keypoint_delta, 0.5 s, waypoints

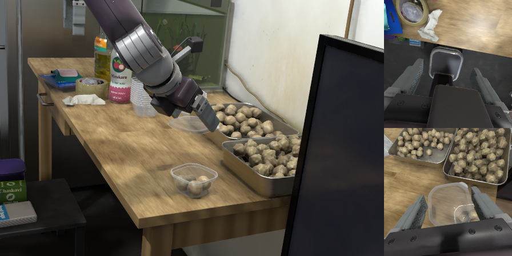R 33 316 969, 48 68 56, 76 0 -65, 86. L -288 221 1336, 0 100 0, 43 0 -90, 94. Camera 454, 3 33 94, 100 -9 0

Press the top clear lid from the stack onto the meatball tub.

R500531440505499497496500501 L500500500
